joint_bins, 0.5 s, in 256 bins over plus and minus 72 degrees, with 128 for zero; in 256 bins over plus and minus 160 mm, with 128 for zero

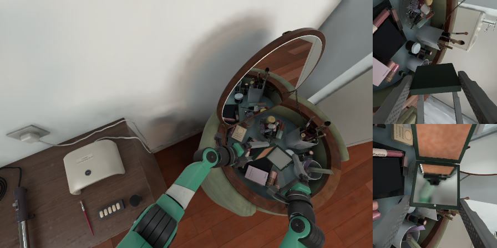R joints 38 -16 115 22 -46 72, 341 -383 232, 79 -28 -54, 46 -31 83, 76. L joints -37 38 38 67 -41 -149, 387 -276 246, 17 -89 -43, 46 -31 83, 75. Torso joints 312. Base. Head 0 69. Camera 256 0 874, 36 0 -93, 0 -100 0

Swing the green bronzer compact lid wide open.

127 129 126 126 130 130 235 128 128 128 128 128 128 214 128 128 128 128 128 128
